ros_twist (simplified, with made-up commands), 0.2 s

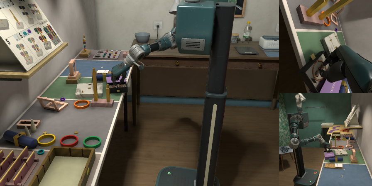R 458 -119 49, 21 -28 -94, 76 65 -2, 5, tips 15 32 125, 16 60 125, 6 44 74, -10 40 66, -21 39 60. Base. Camera -13 1354 707, 20 -88 -42, -97 -22 0

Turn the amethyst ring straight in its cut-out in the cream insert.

twist: {linear: {x: 0.007, y: 0.010, z: -0.008}, angular: {x: -0.14, y: -0.13, z: -0.66}}
gripper: {position: 0.005}
thumb: {thumb_x: 0.000, thumb_y: 0.000, thumb_z: 0.000}
index: {index_x: 0.000, index_y: 0.000, index_z: 0.000}
middle: {middle_x: 0.000, middle_y: 0.000, middle_z: 0.000}
ring: {ring_x: 0.000, ring_y: 0.000, ring_z: 0.000}
little: {little_x: 0.000, little_y: 0.000, little_z: 0.000}
cmd_vel: {linear: {x: 0.000, y: 0.000}, angular: {z: 0.00}}
